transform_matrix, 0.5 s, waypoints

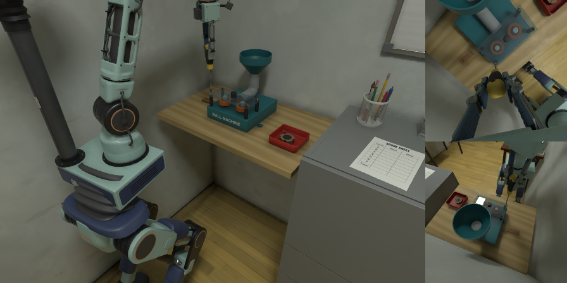R 496 -50 1097, 0 -1 -100, -62 -79 1, 32. Base. Camera -446 -622 1425, 70 43 -57, 50 -86 -2
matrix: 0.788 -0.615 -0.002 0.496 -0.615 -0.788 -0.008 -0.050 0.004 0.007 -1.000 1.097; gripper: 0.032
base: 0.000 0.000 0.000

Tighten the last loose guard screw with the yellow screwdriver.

matrix: 0.725 -0.689 -0.004 0.496 -0.689 -0.725 -0.006 -0.049 0.001 0.007 -1.000 1.081; gripper: 0.023
